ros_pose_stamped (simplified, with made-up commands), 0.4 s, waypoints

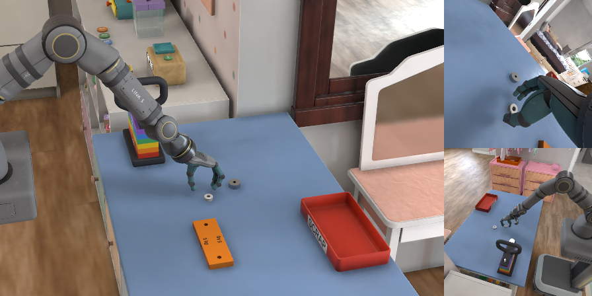R 586 7 34, 0 0 -100, 100 -1 0, 39, tips 13 14 105, 20 65 106, 6 65 105. Base. Camera 202 -1485 1081, 24 82 -52, 96 -27 2
pose: {position: {x: 0.5864, y: 0.0069, z: 0.0336}, orientation: {x: 0.712, y: 0.702, z: 0.000, w: 0.000}}
gripper: {position: 0.0386}
thumb: {thumb_x: 0.0128, thumb_y: 0.0140, thumb_z: 0.1047}
index: {index_x: 0.0199, index_y: 0.0652, index_z: 0.1059}
middle: {middle_x: 0.0057, middle_y: 0.0652, middle_z: 0.1052}
base: {forward: 0.0000, left: 0.0000, turn_left: 0.000}

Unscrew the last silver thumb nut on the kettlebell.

pose: {position: {x: 0.5232, y: 0.1262, z: 0.1262}, orientation: {x: 0.712, y: 0.702, z: -0.001, w: 0.001}}
gripper: {position: 0.0455}
thumb: {thumb_x: 0.0129, thumb_y: 0.0104, thumb_z: 0.1046}
index: {index_x: 0.0199, index_y: 0.0682, index_z: 0.1058}
middle: {middle_x: 0.0057, middle_y: 0.0687, middle_z: 0.1051}
base: {forward: 0.0000, left: 0.0001, turn_left: 0.000}
